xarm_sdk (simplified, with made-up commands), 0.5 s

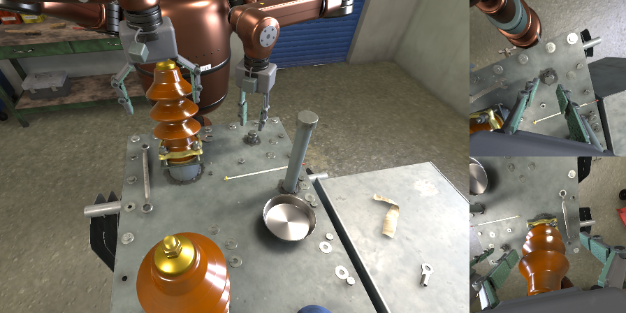R 576 -119 227, 0 0 -100, 0 -100 0, 138. L 526 125 84, 0 0 -100, 67 74 0, 46. Camera 1102 -116 594, -65 21 -73, 30 95 1
right.set_servo_cartesian([576.3, -119.2, 226.9, 179.8, 0.0, 0.1])
right.set_gripper_position(850)
left.set_servo_cartesian([526.1, 124.7, 83.9, -180.0, 0.0, 137.6])
left.set_gripper_position(281)

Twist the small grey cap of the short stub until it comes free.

right.set_servo_cartesian([576.2, -119.1, 226.8, 179.8, 0.0, 0.0])
left.set_servo_cartesian([522.9, 129.0, 41.3, -179.9, 0.0, 137.7])
